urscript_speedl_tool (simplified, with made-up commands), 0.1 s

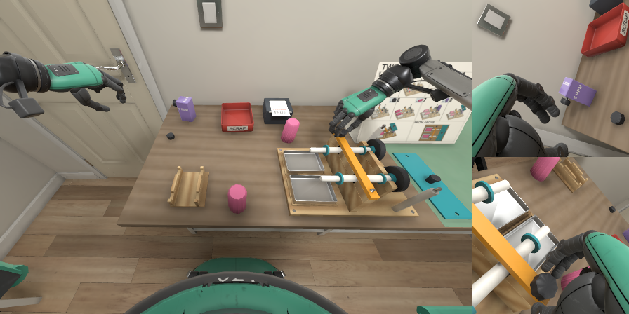R 359 359 397, -2 100 1, -96 -1 -26, 38, tips 15 20 124, 24 74 126, 6 73 125, -10 40 66, -21 39 59. L -349 253 397, -7 91 41, -69 25 -68, 32, tips 15 -23 124, 23 -70 125, 6 -70 125, -10 -40 66, -22 -39 59. Base. Head 0 46. Camera 494, 0 78 62, 100 0 0

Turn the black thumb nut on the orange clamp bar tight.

right: speedl(in_tool([-0.004, 0.005, -0.005, -0.02, -0.02, -1.30]), a=5)
right: rq_move(181)
right: set_thumb([0.000, 0.020, 0.000])
right: set_index([0.000, -0.020, 0.000])
right: set_middle([0.000, -0.015, 0.000])
right: set_ring([0.000, 0.000, 0.000])
right: set_little([0.000, 0.000, 0.000])
left: speedl(in_tool([0.000, 0.000, 0.000, 0.00, 0.00, 0.00]), a=5)
left: rq_move(170)
left: set_thumb([0.000, 0.000, 0.000])
left: set_index([0.000, 0.000, 0.000])
left: set_middle([0.000, 0.000, 0.000])
left: set_ring([0.000, 0.000, 0.000])
left: set_little([0.000, 0.000, 0.000])
set_base([0.000, 0.000, 0.00])
set_head([0.00, 0.00])
